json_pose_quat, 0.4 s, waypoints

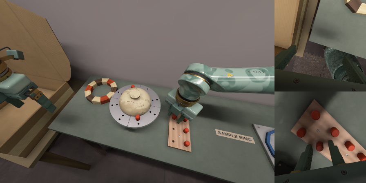R 473 -114 30, -1 1 -100, -65 -76 0, 36. L 379 370 149, 0 0 -100, 0 -100 0, 110. Base. Camera 248 12 431, 65 10 -76, 15 -99 0
{"right": {"position": [0.473, -0.114, 0.030], "rotation": [0.001, -0.937, 0.348, 0.007], "gripper": 0.036}, "left": {"position": [0.379, 0.370, 0.149], "rotation": [0.002, -1.000, 0.000, 0.001], "gripper": 0.110}, "base": [0.000, 0.000, 0.000]}

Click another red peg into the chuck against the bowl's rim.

{"right": {"position": [0.474, -0.114, 0.031], "rotation": [0.001, -0.940, 0.342, 0.005], "gripper": 0.000}, "left": {"position": [0.378, 0.369, 0.148], "rotation": [0.001, -1.000, -0.001, 0.001]}}
